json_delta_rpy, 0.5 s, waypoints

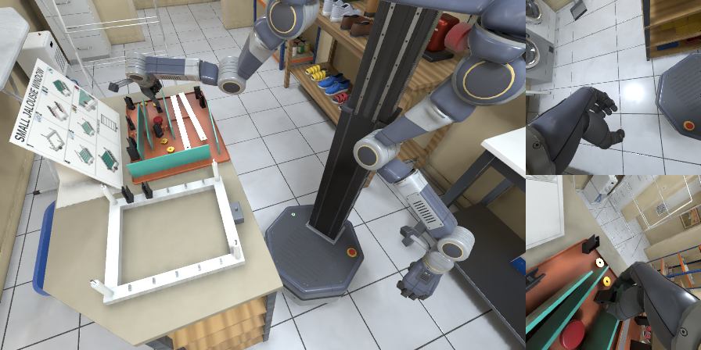R 217 -736 917, -21 8 -97, -35 -94 0, 9, tips 15 28 124, 15 61 125, 6 44 67, -9 40 59, -21 39 54. L 150 348 706, -42 0 -91, -91 0 42, 38, tips 15 -20 124, 21 -73 125, 4 -74 125, -12 -74 122, -28 -76 110. Base. Camera 669 163 1547, -51 -39 -77, -62 78 1

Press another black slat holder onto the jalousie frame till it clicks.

{"right": {"position": {"x": 37.7, "y": 56.4, "z": 63.9}, "rotation": {"roll": -0.1, "pitch": -0.1, "yaw": 25.6}, "grip": 0.00, "thumb": {"thumb_x": 5.1, "thumb_y": 39.8, "thumb_z": -19.0}, "index": {"index_x": 8.0, "index_y": -38.0, "index_z": -21.0}, "middle": {"middle_x": 0.1, "middle_y": 1.1, "middle_z": -4.2}, "ring": {"ring_x": -1.0, "ring_y": 1.0, "ring_z": -1.9}, "little": {"little_x": 0.2, "little_y": 1.0, "little_z": -1.6}}, "left": {"thumb": {"thumb_x": 0.1, "thumb_y": 0.3, "thumb_z": 0.0}, "index": {"index_x": -0.1, "index_y": -0.5, "index_z": 0.7}, "middle": {"middle_x": 0.0, "middle_y": 0.1, "middle_z": 0.0}, "ring": {"ring_x": 0.0, "ring_y": 0.2, "ring_z": 0.0}, "little": {"little_x": 0.1, "little_y": -0.4, "little_z": 0.1}}}
